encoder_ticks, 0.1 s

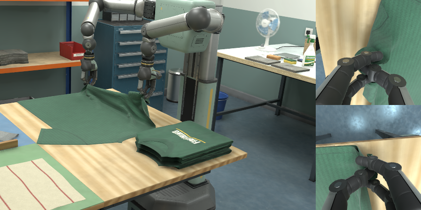R joints 94 59 -119 113 -66 -7 -38, 437 -323 60, -1 0 -100, -100 0 1, 0, tips 0 2 140, 23 -11 139, 0 17 149, -23 -8 141. L joints 102 38 -114 126 -71 -2 -4, 408 166 132, 0 0 -100, 100 1 0, 0, tips 0 -5 139, 23 14 139, 0 -17 149, -23 8 141. Torso joints 774. Base. Camera 1603 1670 733, -61 -72 -32, -78 63 8
3122,2717,697,3333,1292,1968,1616,0,0,2,140,23,-11,139,0,17,149,-23,-8,141,3207,2483,751,3479,1238,2023,2001,0,0,-5,139,23,14,139,0,-17,149,-23,8,141,774,0,0,2048

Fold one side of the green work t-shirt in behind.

3124,2706,703,3314,1288,1979,1611,0,0,21,126,23,-12,138,0,-10,137,-23,-14,138,3213,2474,760,3413,1232,2056,1949,0,0,-22,127,23,15,139,0,11,137,-23,12,139,774,0,0,2048
